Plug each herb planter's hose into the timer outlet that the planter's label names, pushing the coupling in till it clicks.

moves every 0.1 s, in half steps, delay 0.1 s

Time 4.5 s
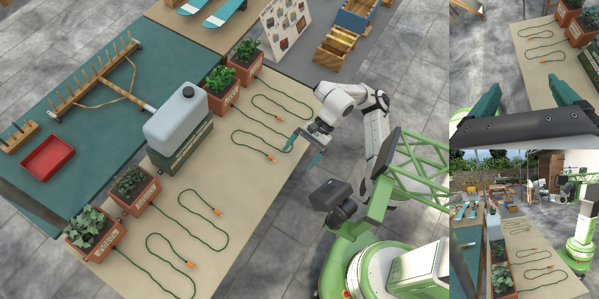C561 R560752377450573454425491565094e645759441

hold
B500498501
B499491503
B498483506
B497475510
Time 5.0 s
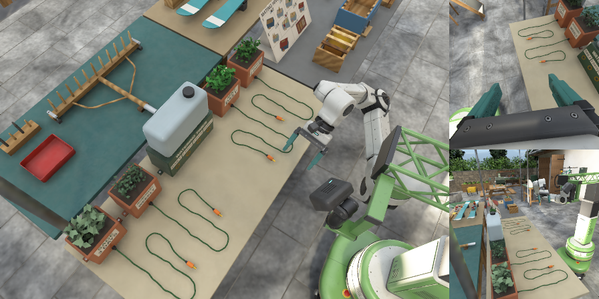C561 R561752378451573453425491565094e645759442

B497467513
B497461515
B496456517
B496452518
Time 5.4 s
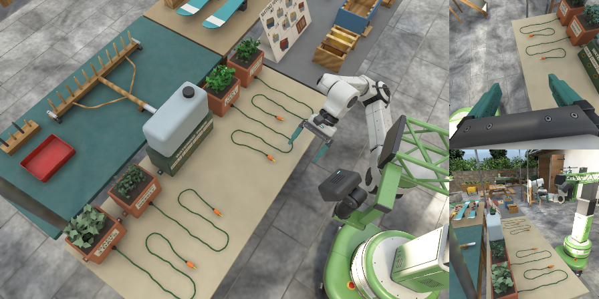C561 R567752386452573451422491562094e648759452

B495448519
B495447520
B496448520
B496449520
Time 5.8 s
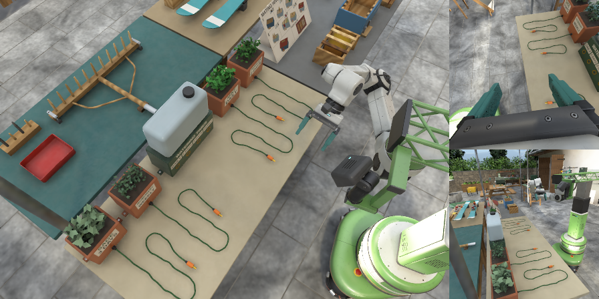C561 R575752397455573448418490557094e652759467

R500500500 B496452519
B496456516
B496462514
B497469512
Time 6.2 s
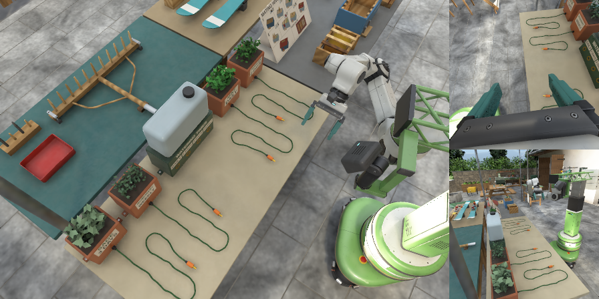C561 R581752407458573446415491553094e654759482

B498477509
B498485506
B499492503
hold
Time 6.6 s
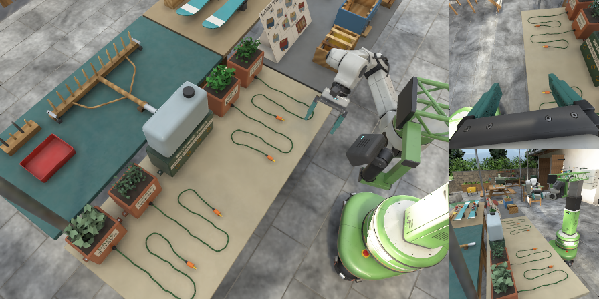C561 R584752412460573445414491550094e655759490

hold
hold
hold
hold
R500506500e500508500
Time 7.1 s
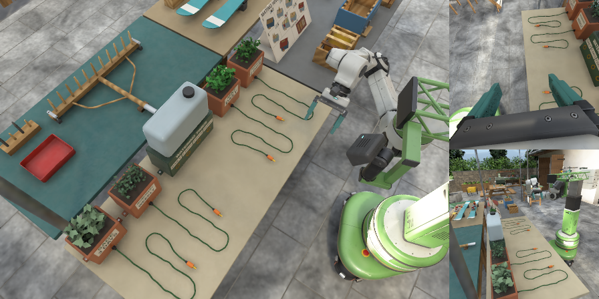C561 R584752412460573445414491550094e655759490

R500520500e500522500
R500532500e500532500
R500532500e501532502
R500520500e502520501
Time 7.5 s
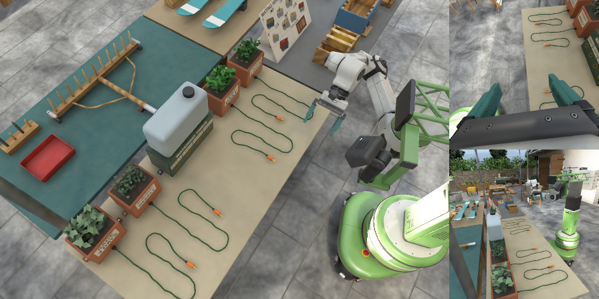C561 R584758412460573445414491550094e655764490

Re498506499
hold
hold
hold
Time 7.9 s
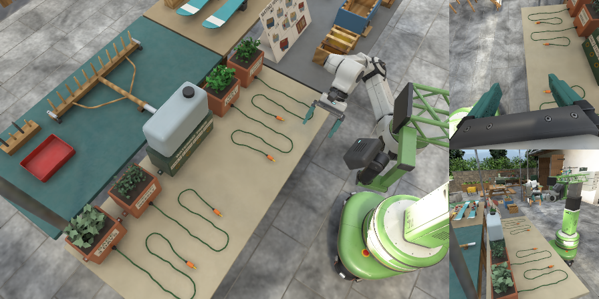C561 R584759412460573445414491550094e655765490

R492510498498500501460
R483522495495498503500
R473544494486486504500
R468566495476472505500
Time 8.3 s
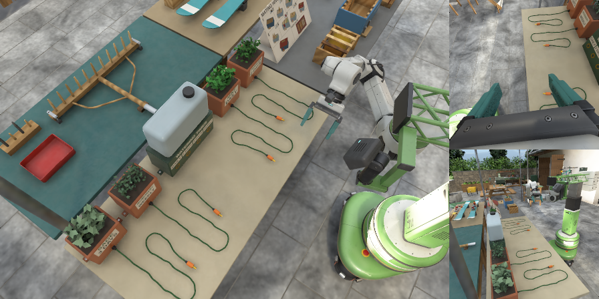C561 R582762411460571442413491549094e654768490

R464590502474456503500
R464602510482444497500
R464606517489438495500
R463606520493436494500
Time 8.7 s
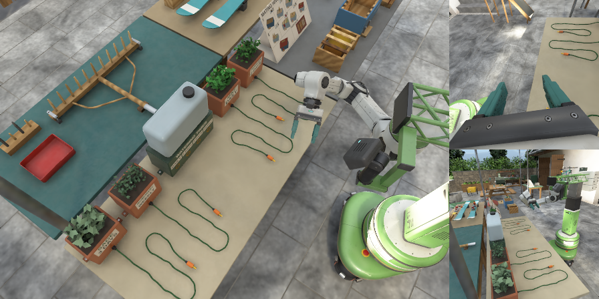C561 R574782412484560422402497518066e646795483

R462606524497434495500e424514476
R462604524499432498500e423468494
R463600527500432500500e416432503
R462596531502434501500e402424492
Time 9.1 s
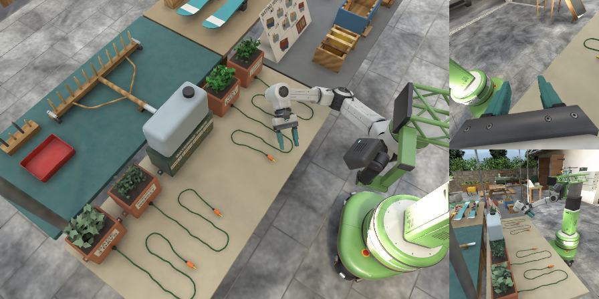C561 R566804417525557422405500469054e630799478

R462594531502436501500e391430474
R461590528502440501500e389438459
R464580523501454502500e407450456
R470566518501472502500e430464461
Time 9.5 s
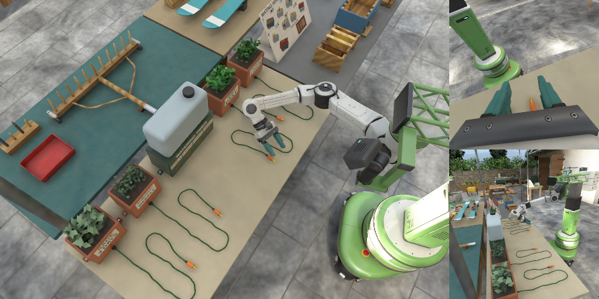C561 R558824423558556441428500430054e608785473

R480546513503486503500e460480474
R488528507e481494486
R495512503e491498495
hold
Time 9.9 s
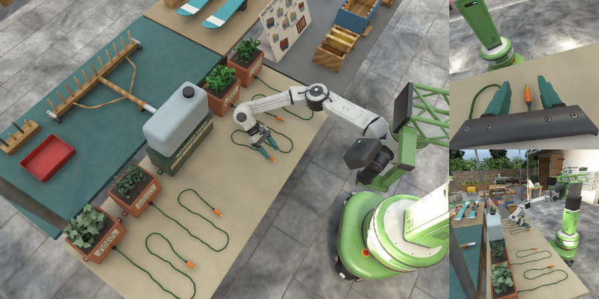C561 R554833425562557447435500424054e598781467

hold
hold
R498506499
R498514501500500500478e493496496
R496528501
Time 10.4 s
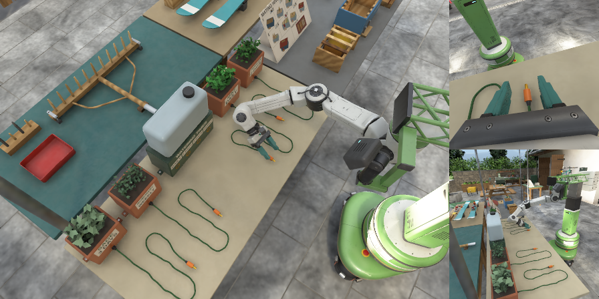C561 R554834425562558447435500424054e598781467

R496536501
R498538501
R500532500
R500522500
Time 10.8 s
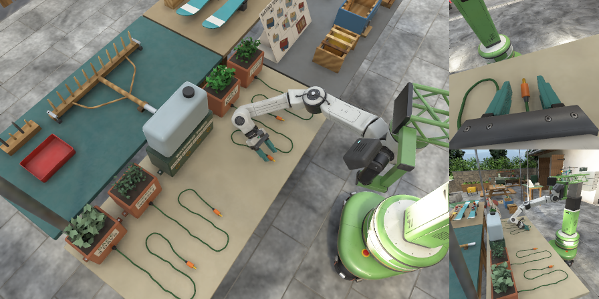C561 R553841426562557447435500424043e596784464

R500514500
hold
hold
R500500500500500500468
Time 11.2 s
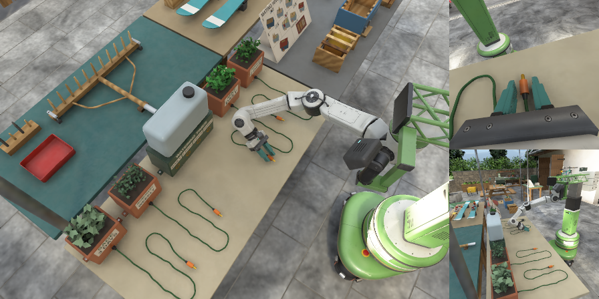C561 R553844426562557447435500424032e595785463

hold
hold
hold
hold
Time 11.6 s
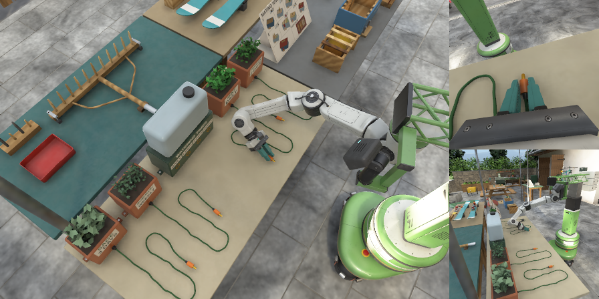C561 R553844426562557447435500424017e595785463

hold
hold
hold
R499484498
R498468493500506500500
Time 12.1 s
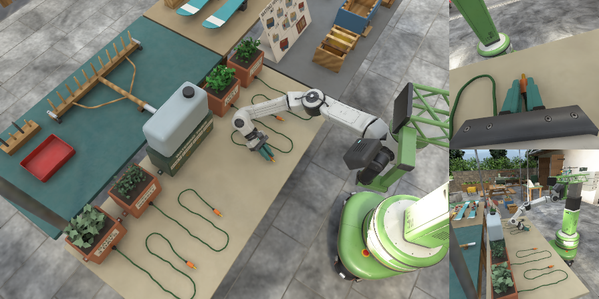C561 R553844426562557447435500424015e595785463

R491458481500526500500
R484456468500546500500
R478460462499562502500
R472468461499570502500
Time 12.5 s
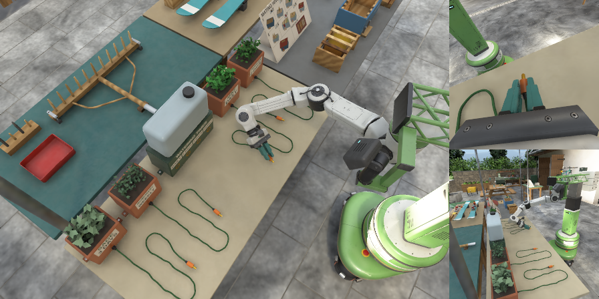C561 R550835420544558432416500446015e605783471

R464476460498574499500e579512544
R458480459498576499500
R453484459498576499500
R447486462500576500500
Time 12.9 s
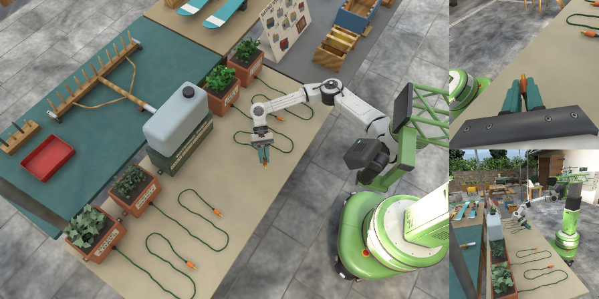C561 R543831412508558419400500490016e616785478

R438488461500576500500
R431490463499576502500
R424494467499576502500
R423498469502574501500
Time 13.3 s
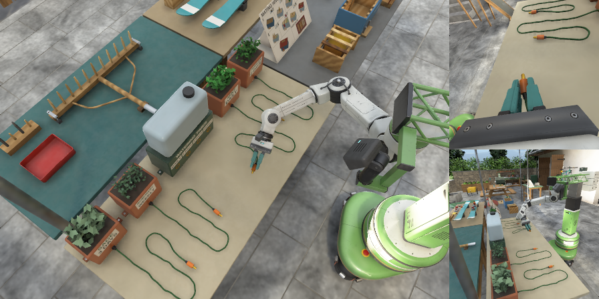C561 R529828404465558427410500544016e625786481

R434500477502560501500e437388494
R446500484499546502500e421370479
R452502486499540502500
R454502485500538500500
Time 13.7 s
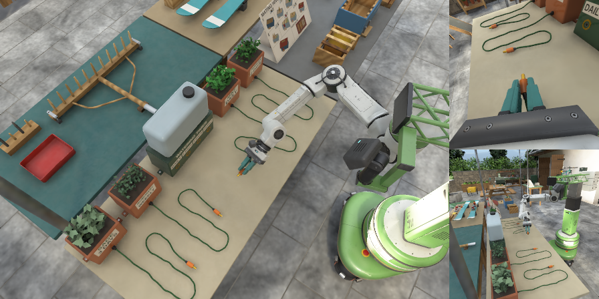C561 R515829399436558449438501578016e609758477

R446498491500540500500
R437496496502542501500e399384375
R432496497501544502500e426446403
R429502500502548501500e442490427
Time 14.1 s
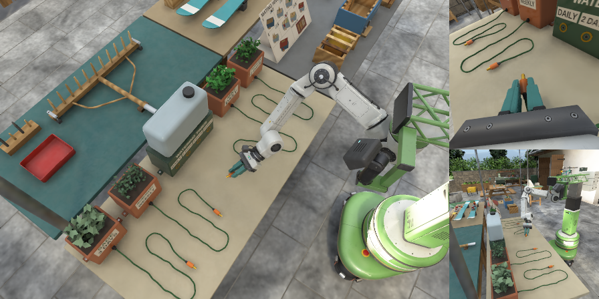C561 R504828397426557466459501591016e592736459

R422508502502554501500e445512432
R416510501502558499500e441522423
R403512505502564499500e436536411
R391512508502570501500e436558404
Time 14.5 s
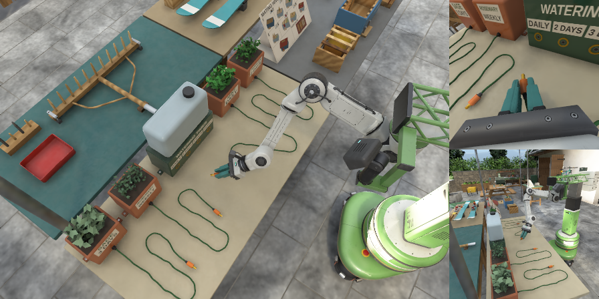C561 R487829398418557498498501600016e580736444

R393514510500568500500e443582410
R402514515501564498500e454600416
R413514519499554498500e466606423
R424516517499538498500
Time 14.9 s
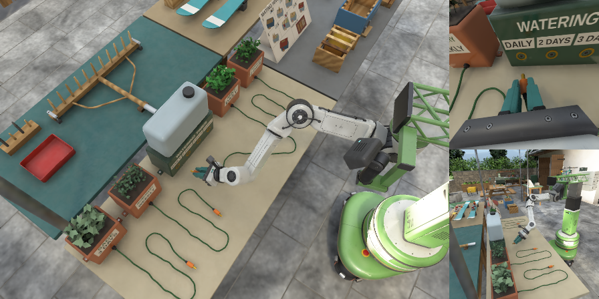C561 R464831401427557536544500590016e568751425

R441514518500522500500e490588443
R461510514e498566470
R482510513e499536489
Re501510498
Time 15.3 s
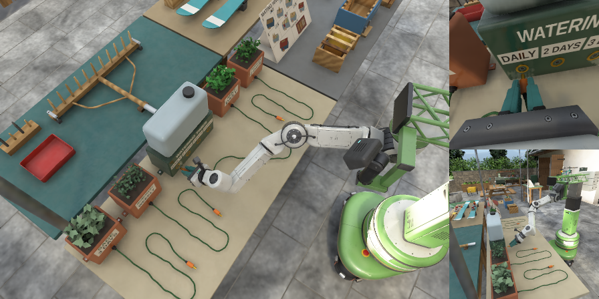C561 R453834405432558546556500583016e565769413

hold
hold
hold
R497500503
R496500505499502498500e501516498
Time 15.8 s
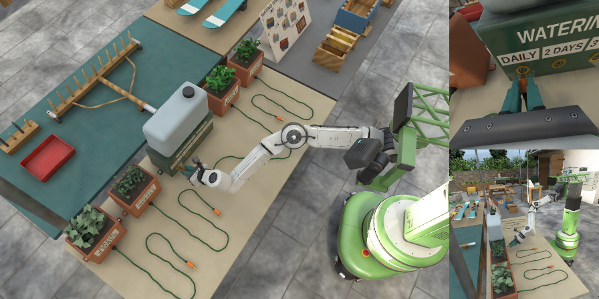C561 R453834405432558546556500583016e565770413

R492502506e502524494
R490502507e502522492
R487498509e504516493
R489498509e500516492
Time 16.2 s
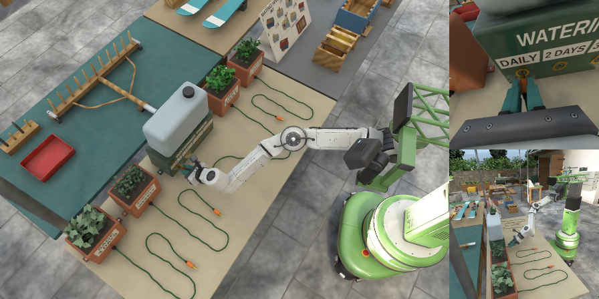C561 R451834406433559546557500582016e565773412

R488498511e501516490
R488500511e501518488
R487500515501500502500
R486498521501502504500
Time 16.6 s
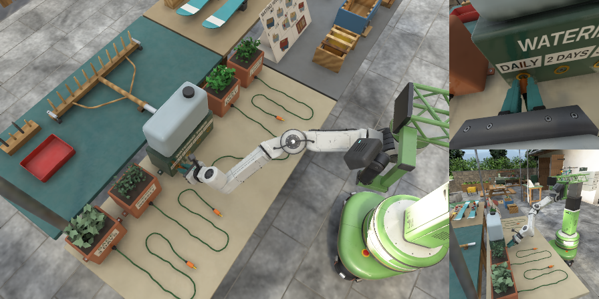C561 R449834408433559546557500582016e565777410

R487496523503502505500
R486494527
R482494532505504504500
R481492536505504506500
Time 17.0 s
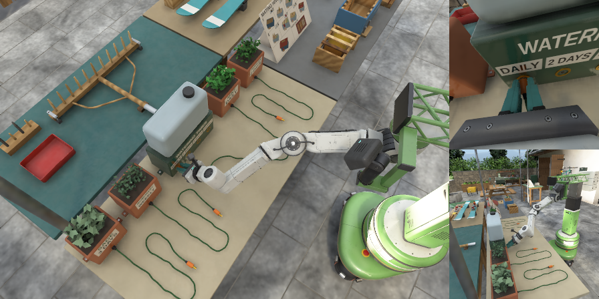C561 R447834408433558546557500582015e565778407

R481492536
R482492534
hold
hold
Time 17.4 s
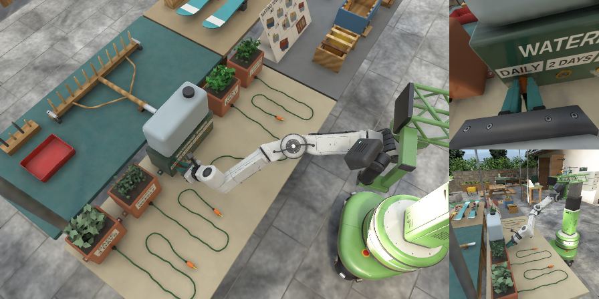C561 R447834409433559546557500582016e565779406

hold
R488496528503504505500
R493498517501502504500
R500500508501500502500
R504500501500500500500
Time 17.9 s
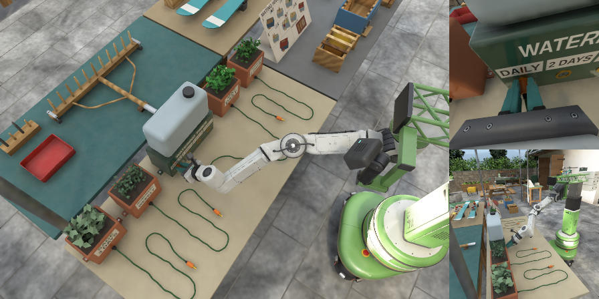C561 R447834409433559546556500583016e565779407

R504502499
hold
hold
R503502503501500498532
R501502502
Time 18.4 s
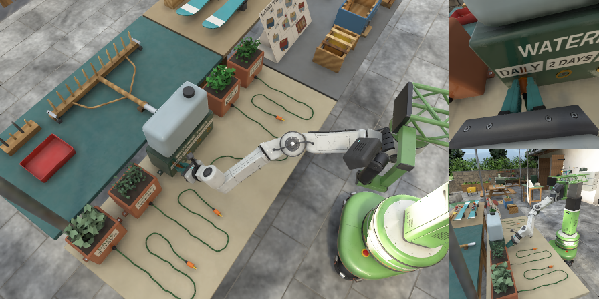C561 R447834409433558545556500583016e565778408

R501502502
hold
hold
R502498501
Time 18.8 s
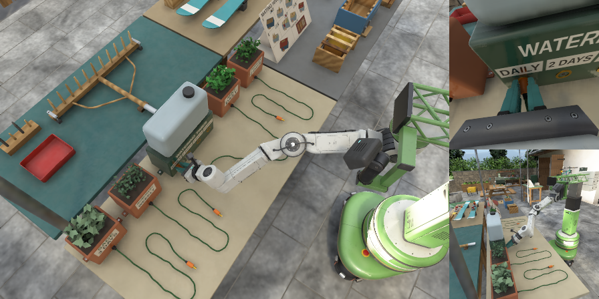C561 R447834409433559545556500583022e565779408

R510488495
R520482489500496500500
R530478484498480499500
R539474480499462498500e522466617
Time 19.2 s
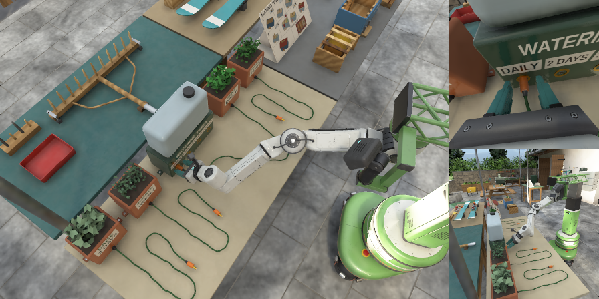C561 R449832408433559545555500583048e566776412

R547472482499446498500
R553476484499432496500
R563480491499424496500
R574482497499422496500
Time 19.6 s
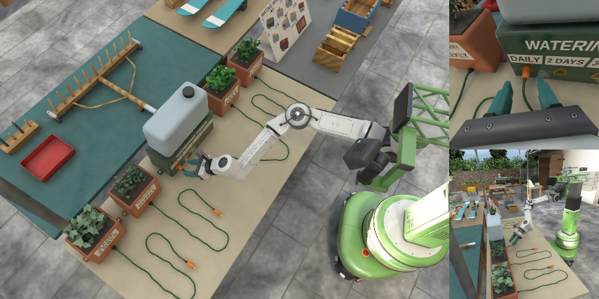C561 R460827404422561512515499599048e576766445

R586484506499422496500
R598486514500424494500
R610490524500424494500
R620490531501422496500
